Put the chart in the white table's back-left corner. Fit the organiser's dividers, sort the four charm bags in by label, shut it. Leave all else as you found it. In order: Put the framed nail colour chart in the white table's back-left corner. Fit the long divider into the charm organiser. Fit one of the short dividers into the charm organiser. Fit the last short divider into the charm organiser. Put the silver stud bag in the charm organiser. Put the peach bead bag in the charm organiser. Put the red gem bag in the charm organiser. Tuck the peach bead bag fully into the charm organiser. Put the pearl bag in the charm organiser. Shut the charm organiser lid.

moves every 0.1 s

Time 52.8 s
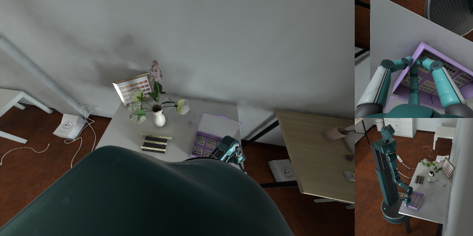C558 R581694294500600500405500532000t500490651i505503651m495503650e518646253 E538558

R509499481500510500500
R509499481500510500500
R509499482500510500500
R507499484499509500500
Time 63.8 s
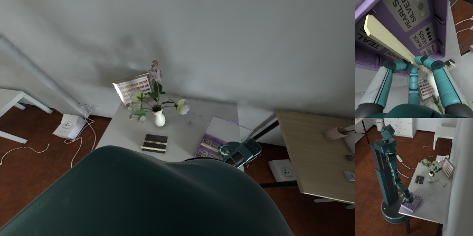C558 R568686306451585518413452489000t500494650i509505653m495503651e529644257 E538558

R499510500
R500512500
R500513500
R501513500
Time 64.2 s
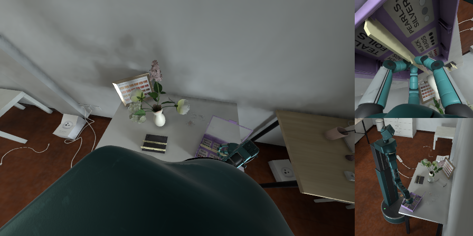C558 R568691306450585518413452489000t500494650i509505653m495503651e528644257 E538558

R500512500
R500510500
R500508500
R500504500
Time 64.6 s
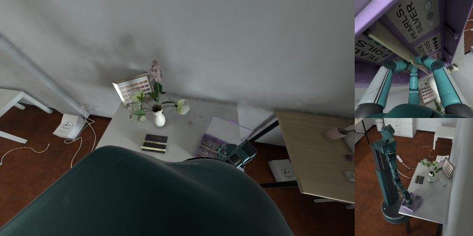C558 R568695306451585518413452489000t500494650i509505653m495503651e527645256 E538558

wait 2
Rt500520486i468482473m527484476
Rt500509494i482489486m514492489
Rt500494500i499500497m497502499
Rt500489502i506503500m491505502
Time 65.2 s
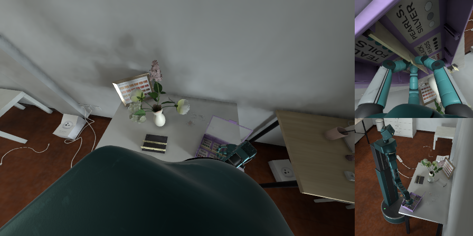C558 R568695306451585518413452489001t500492650i510506652m494504651e527645256 E538558

Rt500489502i506504500m490506502
Rt500491502i506503500m490506502
Rt500498501i503502500m496502501
Rt500501500i501500500
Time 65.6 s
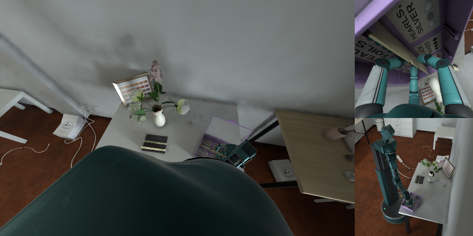C558 R568695306451585518413452489021t500481653i516509652m484509653e527645256 E538558

Rm501499500
hold
hold
R500488500t500494500i504503500m495503500
R497475501500499499500m495503500
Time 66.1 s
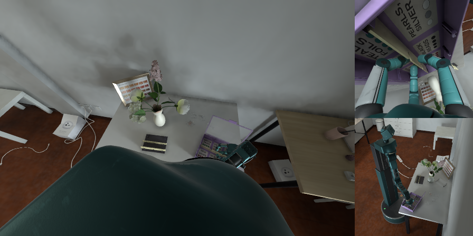C558 R568692306451585518413452489024t500480652i517510652m483510653e527645256 E538558

R486467507500493496500
R471468513500487494500
R455475516499481492500
R445486515499478491500
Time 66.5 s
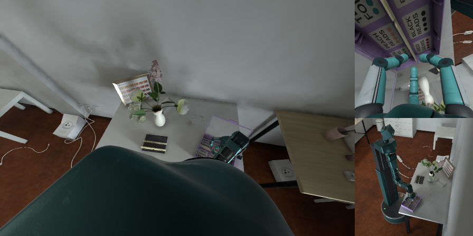C558 R554680311457590508413461471030t500477652i520511652m480512653e522645257 E538558

R440495511498477491500
R439499508499477492500
R439501505500477492500
R439502504500477493500
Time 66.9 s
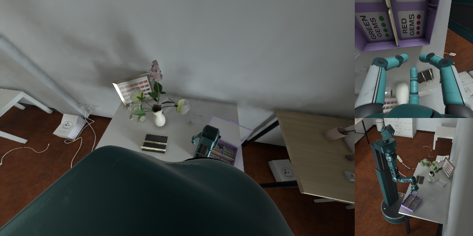C558 R529680313470595494422472443030t500477652i520511652m480512653e512647251 E538558

R438502502501477493500
R438502501502477493500
R438502500503477493500
R438502499504477494500
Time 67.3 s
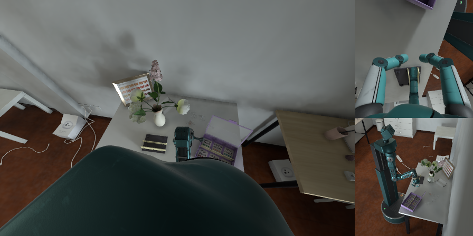C558 R504681313484598489443482420030t500477652i520511652m480512653e509648245 E538558

R439501498505476495500
R439501497506476495500
R441501496506477494500
R444501496507478495500
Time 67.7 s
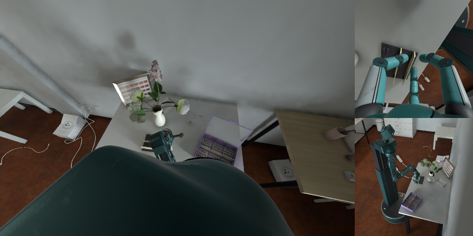C558 R479681311497600495472494404030t500477652i520511652m479512653e508648245 E538558

R456501496506483497500
R469500497505488498500
R484500499
hold
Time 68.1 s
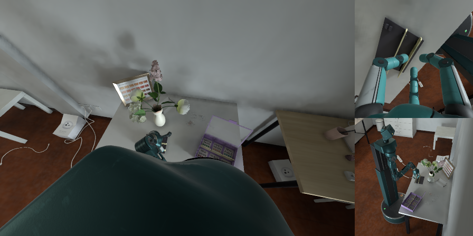C558 R468681310501600500487500401030t500477652i520511652m479512653e507647246 E538558

R500501501500500501500
hold
R500500500
R500501499
R502509499500499500500
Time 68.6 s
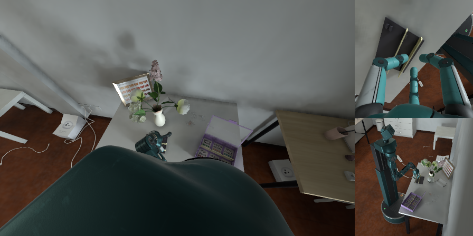C558 R468681310500600500487500401030t500477652i520511652m479512653e507647246 E538558

R504519498
R504523498500499500500
R502522499
R501519500
